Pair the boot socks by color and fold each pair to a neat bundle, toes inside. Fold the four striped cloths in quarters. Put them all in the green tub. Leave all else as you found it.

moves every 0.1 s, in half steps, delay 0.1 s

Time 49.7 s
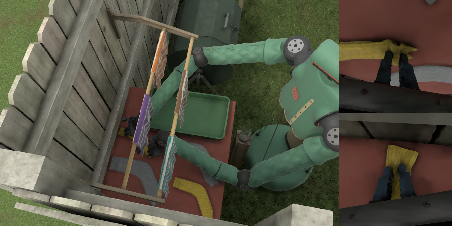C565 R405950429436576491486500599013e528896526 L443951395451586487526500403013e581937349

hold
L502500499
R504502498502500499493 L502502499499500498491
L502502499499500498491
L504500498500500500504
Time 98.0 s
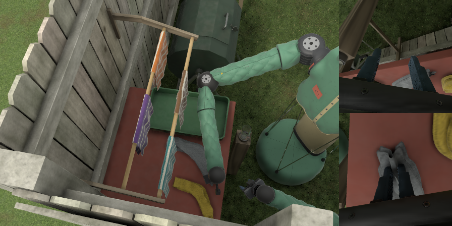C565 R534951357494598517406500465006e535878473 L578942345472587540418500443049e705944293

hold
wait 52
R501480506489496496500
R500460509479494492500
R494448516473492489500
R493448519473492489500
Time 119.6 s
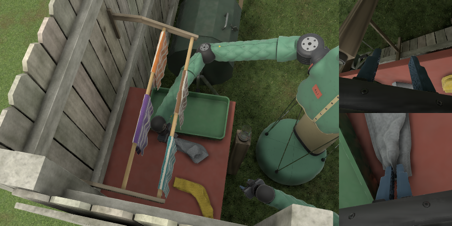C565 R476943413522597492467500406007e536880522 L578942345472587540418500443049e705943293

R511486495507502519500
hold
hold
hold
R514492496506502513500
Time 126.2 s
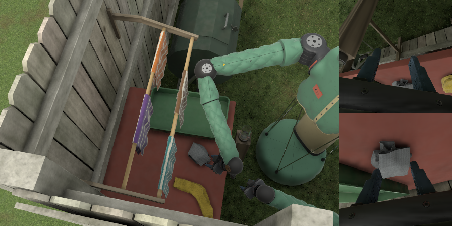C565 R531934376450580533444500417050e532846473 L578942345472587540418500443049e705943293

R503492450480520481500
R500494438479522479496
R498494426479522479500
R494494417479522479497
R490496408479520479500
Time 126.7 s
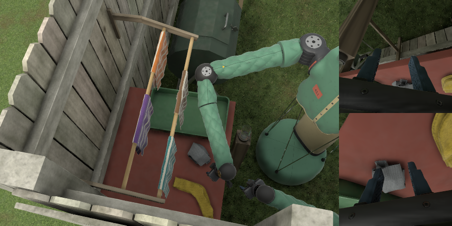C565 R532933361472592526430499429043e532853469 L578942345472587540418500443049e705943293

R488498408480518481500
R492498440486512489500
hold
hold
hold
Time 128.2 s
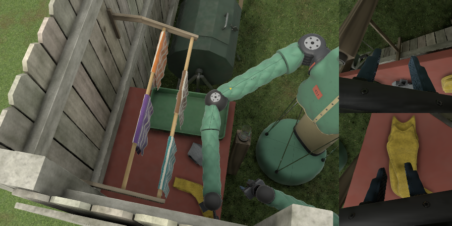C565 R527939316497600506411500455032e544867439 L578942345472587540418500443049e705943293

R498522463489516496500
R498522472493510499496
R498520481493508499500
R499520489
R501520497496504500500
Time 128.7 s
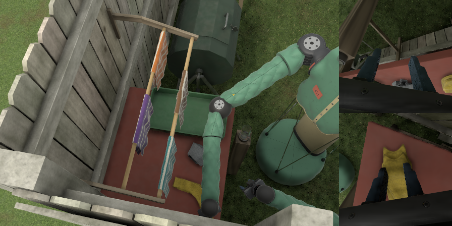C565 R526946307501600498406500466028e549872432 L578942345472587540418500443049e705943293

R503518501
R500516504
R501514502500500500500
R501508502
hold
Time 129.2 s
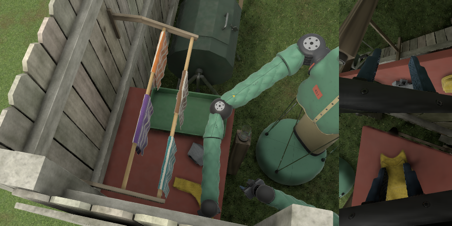C565 R526951306501600497405500468028e550875431 L578942345472587540418500443049e705943293

hold
R502500504500500500491
hold
hold
R502500504500500500503
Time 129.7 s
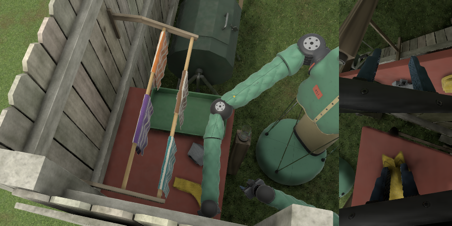C565 R526951306501600497405500468019e550876431 L578942345472587540418500443049e705943293

R502500504500500500497
hold
hold
hold
R502500504500500500493
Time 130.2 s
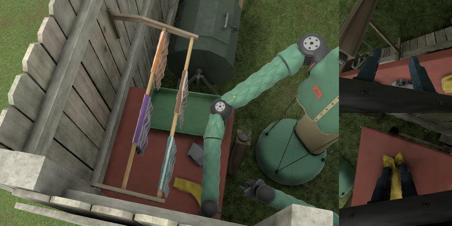C565 R526951306501600497405500468017e550876431 L578942345472587540418500443049e705943293

hold
R502500504500500500497
hold
hold
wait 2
R502500504500500500490
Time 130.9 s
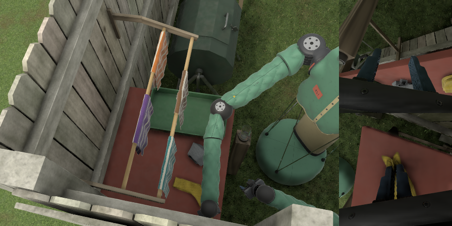C565 R526951306501600497405500468006e550876431 L578942345472587540418500443049e705943293

hold
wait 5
Re510502480
R504500503e507478477
Re506462475
Re508456470
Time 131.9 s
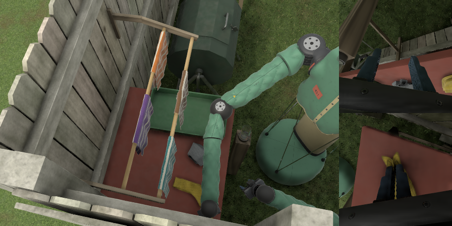C565 R526951306501600497405500468005e549873431 L578942345472587540418500443049e705944293

Re511460471
R501500502e513462467
Re514480473
hold
hold
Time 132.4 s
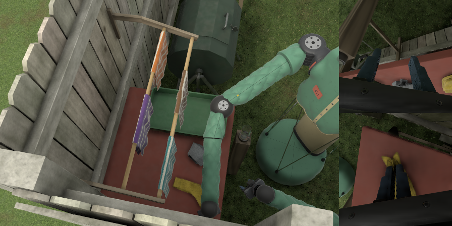C565 R526951306501600497405500468005e549860427 L578942345472587540418500443049e705944293

hold
hold
hold
R501484506488498497500
R500468509474496492500
R494458516469496490500
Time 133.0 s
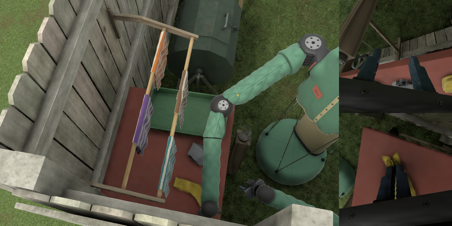C565 R526951306502600495406500467005e548859429 L578942345472587540418500443049e704944293

R492458521470496488500
R493460523471496489500
R492464526471496489500
R488466530471496489500e481530567
R485472534470494488500e484538565
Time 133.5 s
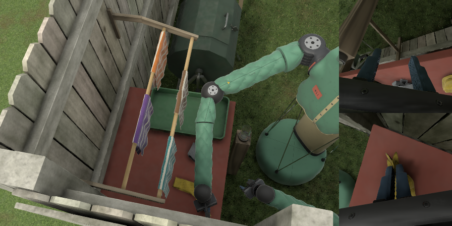C565 R524941310512594469407500464005e538861450 L578942345472587540418500443049e705944293

R486478535470494488500
R486484540470496488500
R486486540470496488500
R483490539470496488500
R485496538472496487500
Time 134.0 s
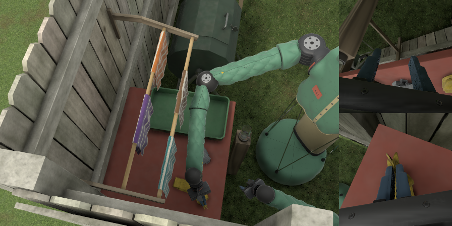C565 R519936319523581447408500460005e534870471 L578942345472587540418500443049e705944293

R486502535472496487500
R488506532472494487500
R489510529470494488500
R491512524470496488500
R491516519472496487500
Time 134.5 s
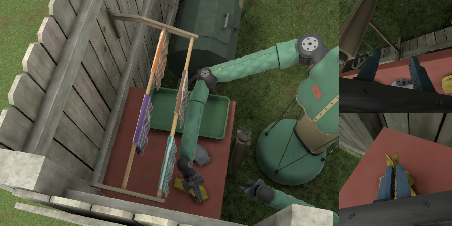C565 R515938327535562430410500456005e536887486 L578942345472587540418500443049e705944293

R495518513472496487500
R500518509474496488500
R501510506483498492500
hold
R501496502
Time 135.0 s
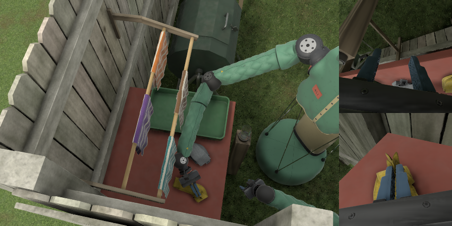C565 R514943330542542420412500453005e543905490 L578942345472587540418500443049e705944293

R502498504500500500500
hold
R497502512
R491506519
R490506525
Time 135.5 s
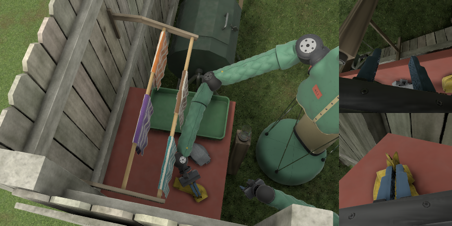C565 R513943331542541419411500453005e543906490 L578942345472587540418500443049e705944293

R492504521
R493502519
R495500513500500500510
R496498511500500500508
R498498510500500500517
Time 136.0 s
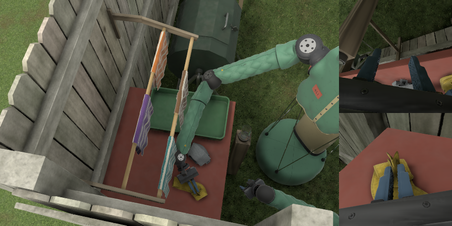C565 R511945335542541419412500453015e543907493 L578942345472587540418500443049e705944293

R498498510
R498498510500500500516
hold
R499496507
R496494515504496503500
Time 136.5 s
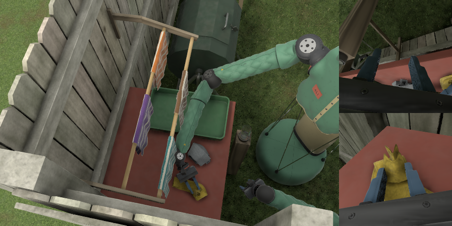C565 R510945337543541419412500453032e543907495 L578942345472587540418500443049e705944293

R490492527509494505500
R484486536510494506500
R480486542511494506500
R477482544512494507500
R475478536512492507500
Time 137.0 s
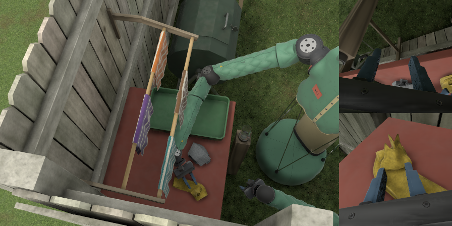C565 R507944344544548424414500450032e541902498 L578942345472587540418500443049e705944293

R474476530515488508500e482456475
R476476520519484511500
R476472516520480515500
R480472514519480513500
R487480510513488509500
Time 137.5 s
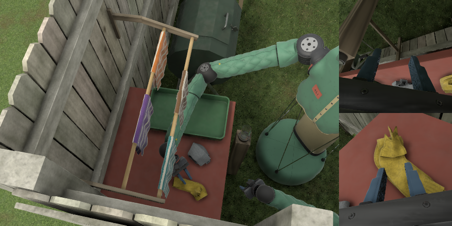C565 R499937350547564439421500438032e536889495 L578942345472587540418500443049e705944293

hold
R502496504
hold
R499498503498498501500
R487502500500488500500
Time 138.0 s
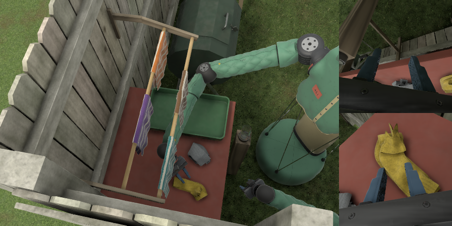C565 R498936351548567443423500436032e535885492 L578942345472587540418500443049e705944293

R472508498500476500500
R467510496500470500500
R469514499501468502500
R474512501501468502500
R478512504501468502500
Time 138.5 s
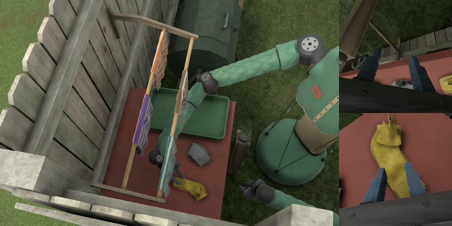C565 R491939350559568455440500420032e536884477 L578942345472587540418500443049e705944293

R481512507501468502500
R484512508501468502500
R488516508502476504500
R495514509502482504497
R501508513501488502500
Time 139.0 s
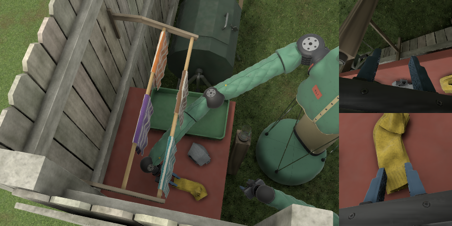C565 R485944350567568472462500408032e542881451 L578942345472587540418500443049e705944293

hold
R511498510501498502500
R511496510
hold
hold
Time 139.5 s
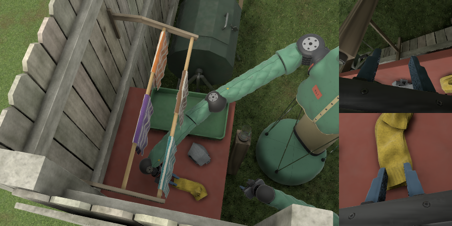C565 R485945351568569475466500406029e544880445 L578942345472587540418500443049e705944293

hold
hold
hold
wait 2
R507498506505500511500
R504502505508500521500
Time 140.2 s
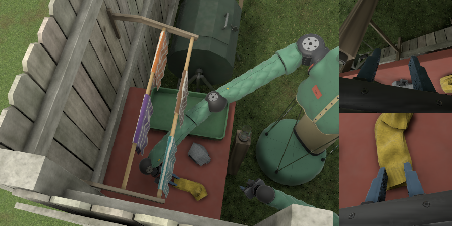C565 R485945351568569475466500406029e544880445 L578942345472587540418500443049e705944293

R503504505508498527500
R501508506508498527500
R500508504507498519500
R502508504
R503512501501500502500
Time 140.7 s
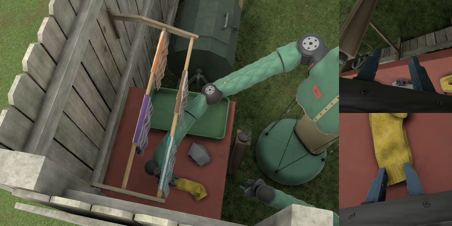C565 R484947351553583481467500406029e540878455 L578942345472587540418500443049e705944293

R502516504
R503510505
hold
hold
hold
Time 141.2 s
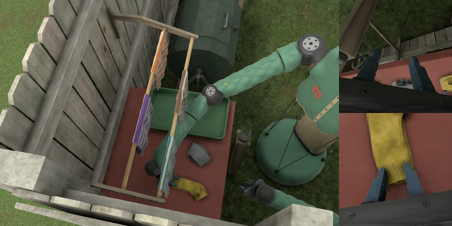C565 R484950351553583481467500406029e540879454 L578942345472587540418500443049e705944293

hold
hold
R504500505500500500492
hold
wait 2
R506502504500500500494
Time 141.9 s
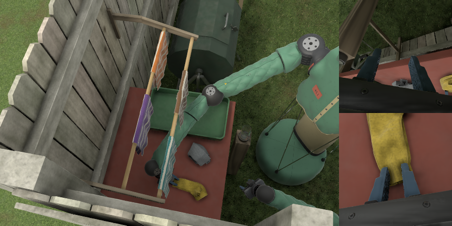C565 R484950351553583481467500406022e540879454 L578942345472587540418500443049e705944293

hold
R504500505500500500494
hold
R504502503500500500496
hold
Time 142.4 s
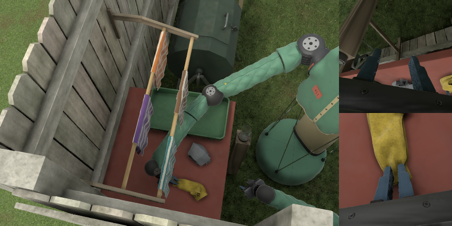C565 R484950351553583481467500406011e540879454 L578942345472587540418500443049e705944293

R506500504
hold
hold
hold
hold
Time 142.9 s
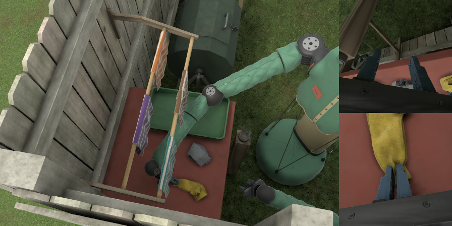C565 R484950351553583481467500406006e540879454 L578942345472587540418500443049e705944293

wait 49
Re518518458
Re522530458
Re524536458
Re523532456
Re523528456
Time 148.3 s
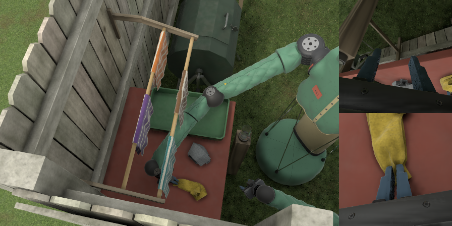C565 R484950351553583481467500406006e541883454 L578942345472587540418500443049e705943293

Re524526453
Re524524453
Re524520451
Re524518451
hold
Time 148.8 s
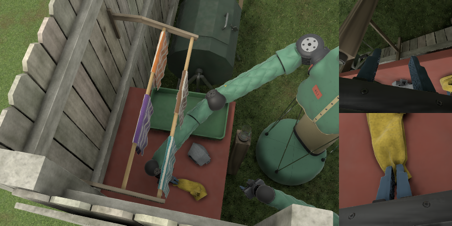C565 R484950351553583481467500406006e545891452 L578942345472587540418500443049e705944293

Re515500457
hold
hold
hold
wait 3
R504492503506502513500
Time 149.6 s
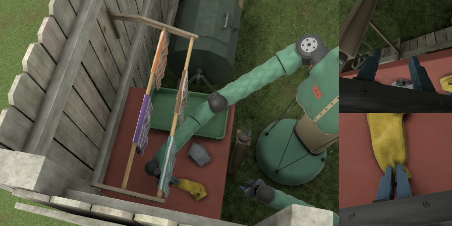C565 R484950351553583481467500406006e547895450 L578942345472587540418500443049e705944293

R504484503510502526500
R504478503513502532490
R507474501513502532500
R508472498511502532500
R510476498511502532500
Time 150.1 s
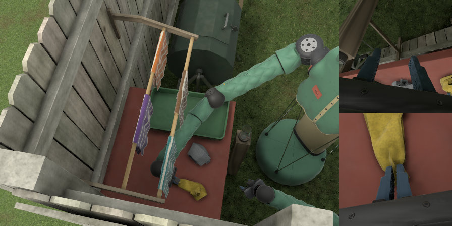C565 R485947351535593488465501406005e544896459 L578942345472587540418500443049e705944293

R511476499512504530500
R511476499512504530500
R510476498511504528500
R515476495513506527500
R521476492515508526500
